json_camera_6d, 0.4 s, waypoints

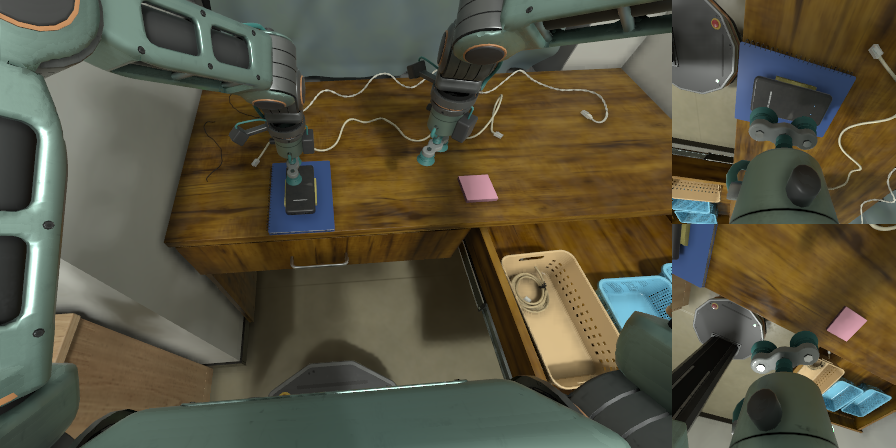R 183 -135 581, 0 54 84, 67 -63 40, 40. L -89 -113 650, 0 53 85, -8 -85 53, 40. Camera 1372, 0 -53 -85
{"right": {"position": [0.183, -0.135, 0.581], "rotation": [-0.747, -0.560, 0.359, 0.665, -0.629, 0.402], "gripper": 0.040}, "left": {"position": [-0.089, -0.113, 0.650], "rotation": [-0.997, 0.066, -0.041, -0.077, -0.846, 0.527], "gripper": 0.040}}

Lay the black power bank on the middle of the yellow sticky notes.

{"right": {"position": [0.183, -0.135, 0.581], "rotation": [-0.747, -0.560, 0.359, 0.665, -0.630, 0.402], "gripper": 0.040}, "left": {"position": [-0.098, -0.116, 0.586], "rotation": [-0.997, 0.065, -0.041, -0.077, -0.845, 0.530], "gripper": 0.040}}
